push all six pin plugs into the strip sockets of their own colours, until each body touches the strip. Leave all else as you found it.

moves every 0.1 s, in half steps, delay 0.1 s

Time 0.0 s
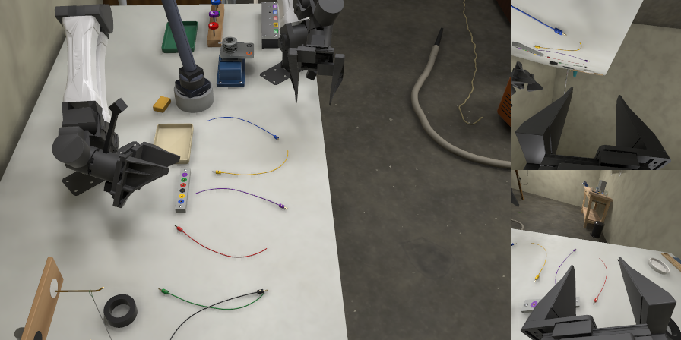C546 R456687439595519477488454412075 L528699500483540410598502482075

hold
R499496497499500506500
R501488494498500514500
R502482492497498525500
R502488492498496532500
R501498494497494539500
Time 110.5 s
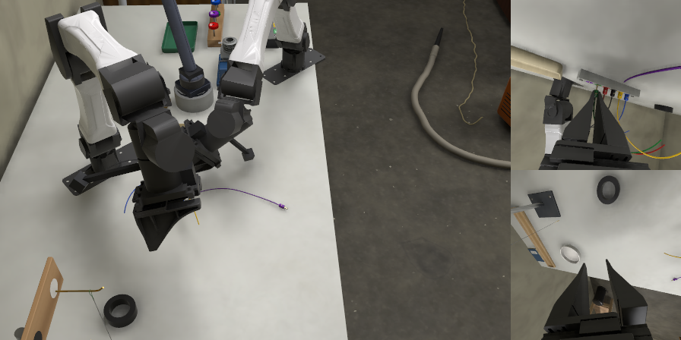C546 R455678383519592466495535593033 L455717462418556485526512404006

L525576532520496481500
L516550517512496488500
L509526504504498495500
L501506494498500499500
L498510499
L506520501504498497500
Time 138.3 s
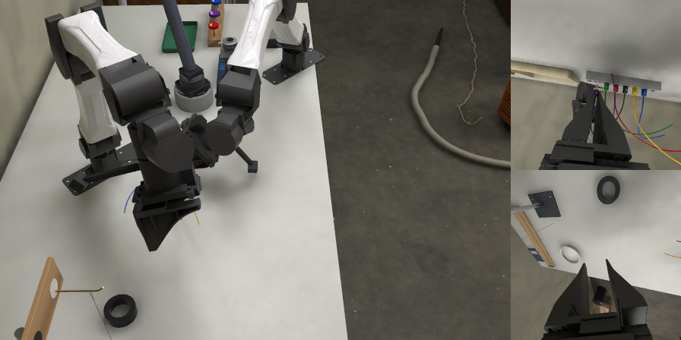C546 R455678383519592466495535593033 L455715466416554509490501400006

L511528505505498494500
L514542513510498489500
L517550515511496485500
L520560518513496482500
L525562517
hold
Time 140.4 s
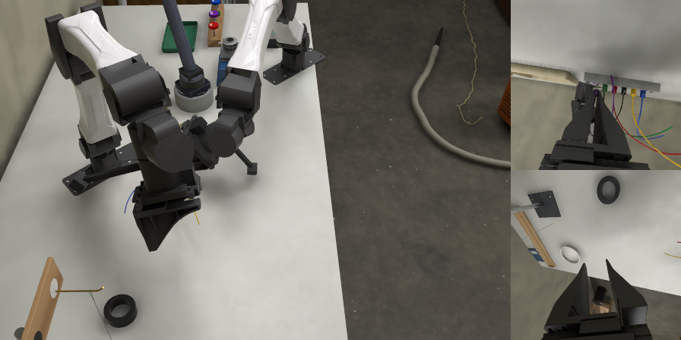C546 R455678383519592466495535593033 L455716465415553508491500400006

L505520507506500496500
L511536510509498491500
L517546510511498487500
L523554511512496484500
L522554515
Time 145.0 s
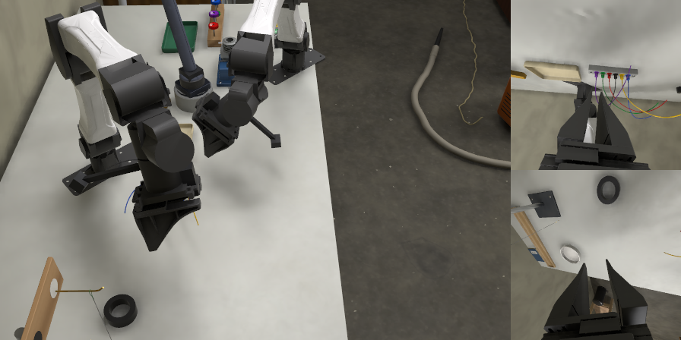C546 R455678383519592466495535593033 L468704466426568500494494400013

L514480507493496486540
L531466510486494473540
L540454515481492466534
L541454515481490466500
L541458517482490465500
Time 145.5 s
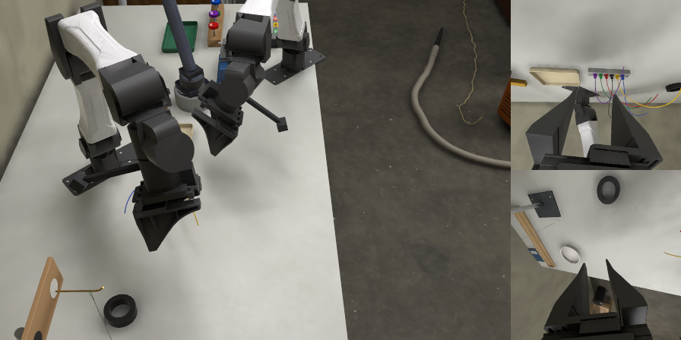C546 R455678383519592466495535593033 L474698467441580489497484401060

L540464519482490465500
L538466518482492465500
L536468517482492465500
L530468512482490465500
L525468512481490466500
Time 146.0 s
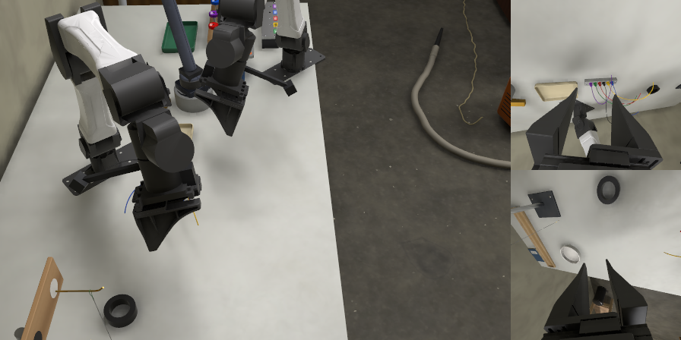C546 R455678383519592466495535593033 L483690471467591473497470405060

L520468510483492470500
L514468507484494477500
L510476503490496484500
L504482502
hold
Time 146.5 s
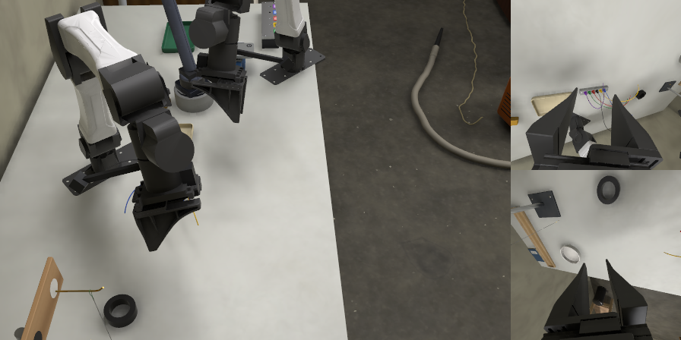C546 R455678383519592466495535593033 L486685472485592463495462408060

hold
hold
hold
hold
hold
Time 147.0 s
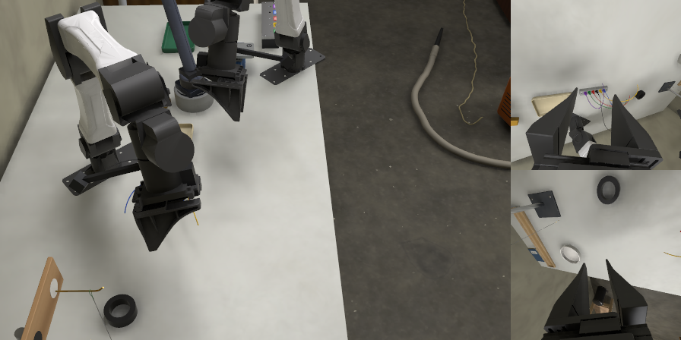C546 R455678383519592466495535593033 L486685472484592463495462408060

hold
hold
hold
hold
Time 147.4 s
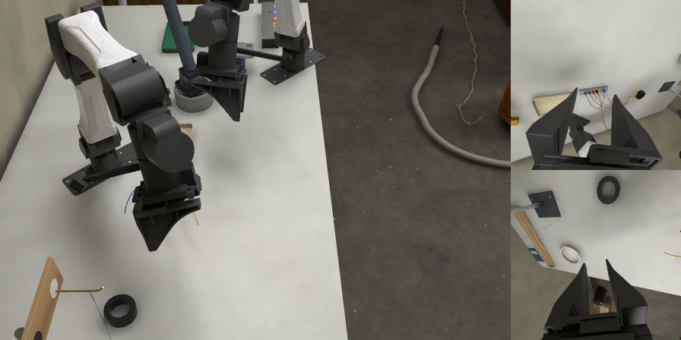C546 R455678383519592466495535593033 L486685472484592463495462408060

hold
hold
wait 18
L500494500
done
